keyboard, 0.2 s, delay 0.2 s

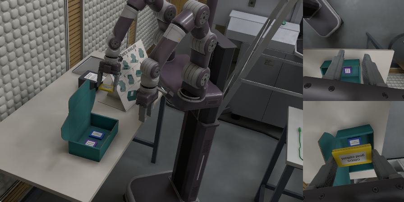R -123 878 1410, -8 97 -23, 96 1 -28, 74. L 66 813 1105, 1 100 0, -50 1 -87, 40. Base. Camera 1125, 6 55 83, 99 -11 0

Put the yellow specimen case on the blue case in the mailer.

R> a7 f49 s31 x3
